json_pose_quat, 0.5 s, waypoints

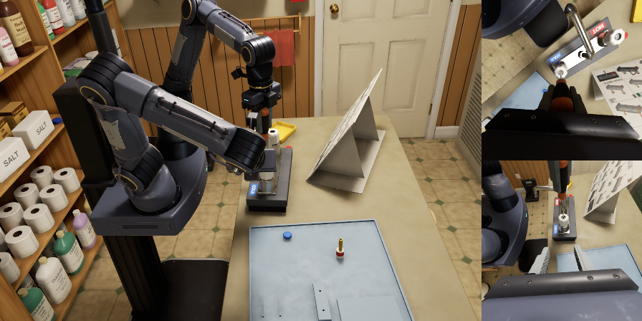R 390 -250 284, -1 71 -71, 100 1 0, 48. L 402 -56 291, 0 0 -100, 67 75 0, 29. Base. Camera 488 -1055 867, -14 81 -57, 99 10 -10
{"right": {"position": [0.390, -0.250, 0.284], "rotation": [0.272, -0.652, -0.655, -0.268], "gripper": 0.048}, "left": {"position": [0.402, -0.056, 0.291], "rotation": [0.002, -0.357, -0.934, 0.000], "gripper": 0.029}, "base": [0.000, 0.000, 0.000]}

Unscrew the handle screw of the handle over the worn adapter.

{"right": {"position": [0.391, -0.250, 0.284]}, "left": {"position": [0.398, -0.056, 0.288], "rotation": [0.000, 0.232, -0.973, -0.002], "gripper": 0.000}}
